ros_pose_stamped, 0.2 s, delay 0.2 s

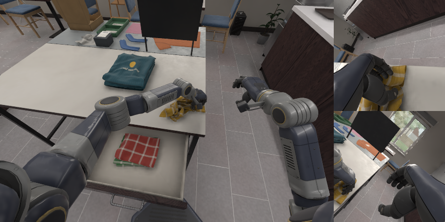R 539 -248 1021, 46 7 -88, 87 12 47, 52, tips 15 13 125, 21 81 125, 4 80 125, -13 81 122, -28 83 109. L 632 -123 820, 9 -1 -100, -57 82 -6, 31, tips 15 -25 124, 21 -72 125, 4 -72 125, -12 -69 121, -28 -71 109. Base. Head 5 52. Camera 109 5 1430, 61 5 -79, 9 -100 0
right_pose: {position: {x: 0.5394, y: -0.2476, z: 1.0215}, orientation: {x: 0.637, y: 0.732, z: 0.183, w: 0.159}}
right_gripper: {position: 0.0521}
right_thumb: {thumb_x: 0.0151, thumb_y: 0.0132, thumb_z: 0.1247}
right_index: {index_x: 0.0209, index_y: 0.0807, index_z: 0.1252}
right_middle: {middle_x: 0.0040, middle_y: 0.0800, middle_z: 0.1250}
right_ring: {ring_x: -0.0128, ring_y: 0.0814, ring_z: 0.1220}
right_little: {little_x: -0.0276, little_y: 0.0827, little_z: 0.1094}
left_pose: {position: {x: 0.6320, y: -0.1228, z: 0.8195}, orientation: {x: -0.300, y: 0.953, z: -0.017, w: 0.044}}
left_gripper: {position: 0.0315}
left_thumb: {thumb_x: 0.0151, thumb_y: -0.0251, thumb_z: 0.1238}
left_index: {index_x: 0.0211, index_y: -0.0715, index_z: 0.1250}
left_middle: {middle_x: 0.0039, middle_y: -0.0715, middle_z: 0.1254}
left_ring: {ring_x: -0.0125, ring_y: -0.0691, ring_z: 0.1213}
left_little: {little_x: -0.0278, little_y: -0.0709, little_z: 0.1094}
base: {forward: 0.0000, left: 0.0000, turn_left: 0.000}
head: {pan: 0.087, tilt: 0.907}

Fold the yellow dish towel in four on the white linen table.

right_pose: {position: {x: 0.5394, y: -0.2474, z: 1.0215}, orientation: {x: 0.637, y: 0.732, z: 0.182, w: 0.159}}
right_gripper: {position: 0.0522}
right_thumb: {thumb_x: 0.0153, thumb_y: 0.0133, thumb_z: 0.1248}
right_index: {index_x: 0.0209, index_y: 0.0805, index_z: 0.1253}
right_middle: {middle_x: 0.0040, middle_y: 0.0800, middle_z: 0.1249}
right_ring: {ring_x: -0.0128, ring_y: 0.0817, ring_z: 0.1219}
right_little: {little_x: -0.0274, little_y: 0.0832, little_z: 0.1092}
left_pose: {position: {x: 0.6301, y: -0.1210, z: 0.8194}, orientation: {x: -0.300, y: 0.953, z: -0.019, w: 0.040}}
left_gripper: {position: 0.0158}
left_thumb: {thumb_x: 0.0150, thumb_y: -0.0283, thumb_z: 0.1249}
left_index: {index_x: 0.0206, index_y: -0.0679, index_z: 0.1255}
left_middle: {middle_x: 0.0039, middle_y: -0.0677, middle_z: 0.1259}
left_ring: {ring_x: -0.0125, ring_y: -0.0662, ring_z: 0.1213}
left_little: {little_x: -0.0278, little_y: -0.0679, little_z: 0.1094}
